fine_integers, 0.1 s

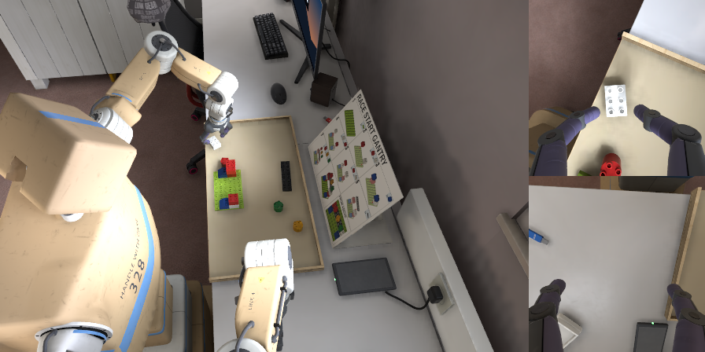R 390 -123 153, 0 0 -100, 0 100 0, 126, tips 0 -74 146, 0 74 147. L 270 556 58, -14 28 -95, 90 43 -1, 43, tips 0 30 146, 0 -29 146. Base. Camera 333 -419 1110, 7 59 -80, 99 -12 -1
38968,-12299,15328,-2,-31398,36,12610,0,-7440,14611,0,7365,14673,27045,55559,5771,-15244,-24173,-2362,4261,0,2983,14572,0,-2938,14624,0,0,0

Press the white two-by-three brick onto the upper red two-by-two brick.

39017,-12320,15293,-4,-31402,28,12610,0,-7436,14613,0,7360,14675,26952,55874,5190,-14776,-24200,-2530,4321,0,2976,14580,0,-2900,14636,3,-2,2
